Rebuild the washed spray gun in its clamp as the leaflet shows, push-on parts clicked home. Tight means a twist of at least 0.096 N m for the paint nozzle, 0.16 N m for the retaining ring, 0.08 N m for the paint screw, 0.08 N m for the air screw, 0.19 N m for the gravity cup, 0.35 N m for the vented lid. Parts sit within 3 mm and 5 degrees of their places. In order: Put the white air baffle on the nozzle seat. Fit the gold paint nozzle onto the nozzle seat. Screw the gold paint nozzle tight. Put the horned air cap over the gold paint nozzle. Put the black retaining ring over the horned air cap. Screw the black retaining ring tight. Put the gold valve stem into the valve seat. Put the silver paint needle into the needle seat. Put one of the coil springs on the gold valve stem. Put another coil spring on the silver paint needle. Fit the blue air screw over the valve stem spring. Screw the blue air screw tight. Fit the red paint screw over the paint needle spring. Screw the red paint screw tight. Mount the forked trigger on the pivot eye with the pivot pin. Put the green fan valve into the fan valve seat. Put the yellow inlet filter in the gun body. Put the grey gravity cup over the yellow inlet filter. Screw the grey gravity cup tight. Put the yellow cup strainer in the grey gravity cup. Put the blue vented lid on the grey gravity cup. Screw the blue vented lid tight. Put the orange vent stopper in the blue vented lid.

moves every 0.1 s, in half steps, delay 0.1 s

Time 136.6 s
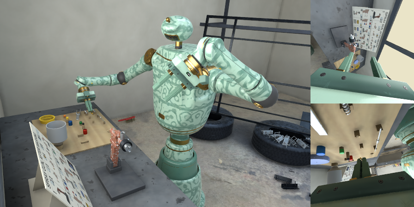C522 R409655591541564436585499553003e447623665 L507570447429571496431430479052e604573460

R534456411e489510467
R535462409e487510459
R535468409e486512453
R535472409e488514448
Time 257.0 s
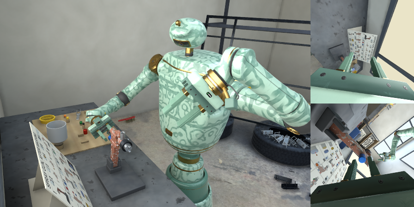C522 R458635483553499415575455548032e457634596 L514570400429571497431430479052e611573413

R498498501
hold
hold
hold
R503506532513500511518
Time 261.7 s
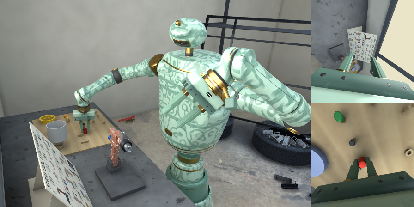C522 R409672557500600500595500530022e445605619 L514570399429571497431430479052e611573413

R500466500500494500500
R500476500502454499500
R501490502502414499500
R501498502500396500500
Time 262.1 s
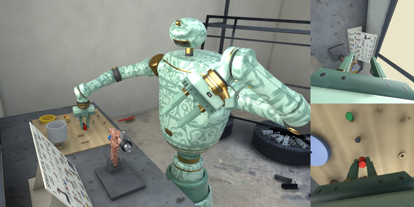C522 R409667557500600500580499560022e445603619 L514570399429571497431430479052e611573413

R500500500500392500500
R500500500501392502500
R501500502501392502500
R501500502502392499500
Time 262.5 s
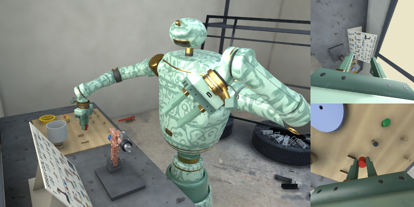C522 R409667557500600500510500599022e445604619 L514570399429571497431430479052e611573413

R500498500502392499500
R500500500500392500500
R502500499501392502500
R502500499501392502500
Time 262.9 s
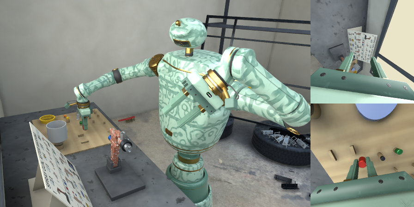C522 R409667557500600500434500575022e446606619 L514570399429571497431430479052e611573413

R500500500500392500500e505516497
R501498502502390499500
R501500502503392501500
R500500500501394502500
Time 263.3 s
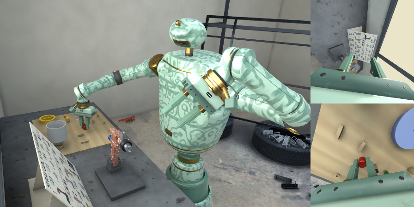C522 R409667557500600501400500502022e446608619 L514570399429571497431430479052e611573413

R500500500500392500500
R500498500500390500500
R501498502501390502500
R501498502501392502500
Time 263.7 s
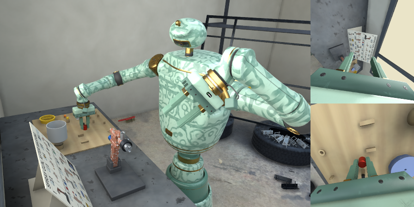C522 R409667557500600500431500428022e447609618 L514570399429571497431430479052e611573413

R500500500500392500500
R500500500500392500500
R500500500500392500500
R501500502501392502500
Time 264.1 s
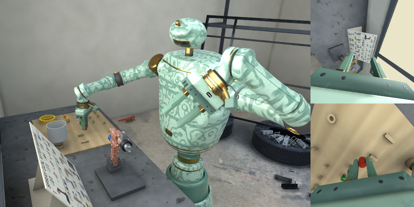C522 R408667557500600500506500400022e448611618 L514570399429571497431430479052e611573413

R504494498498400501500
R512472484486434494500
R523450467474472485500
R530440455467490481500
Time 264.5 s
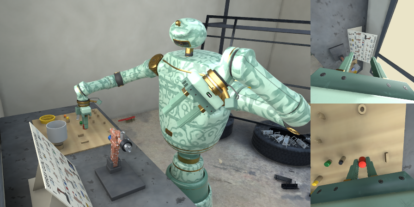C522 R411662553506599490554489416022e448610619 L514570399429571497431430479052e611573413

R535442447467494481500
R540446443467494481500
R543450436466494479500e501512493
R545454435465496480500
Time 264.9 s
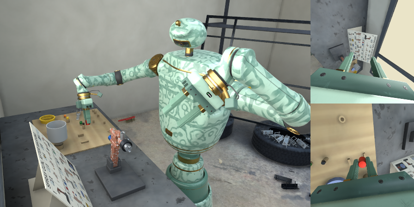C522 R419650541520592467554461425022e447610619 L514570399429571497431430479052e611573412

R545458435466496482500
R545460435466494482500
R546464433466494482500
R546466433464496483500
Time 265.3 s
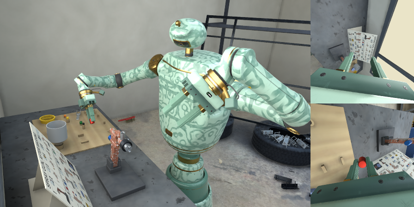C522 R429641526534577446550437441022e448614616 L514570400429571497431430479052e611573412

R546466433465496485500
R546468433465496485500
R546470433465496485500
R548472432465496485500
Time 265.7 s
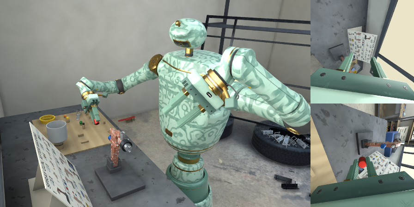C522 R439634511543556429543418462022e451623610 L514570399429571497431430479052e611573412

R546474433465496485500
R545474435465498485500
R545474435465498485500
R542476439465498485500
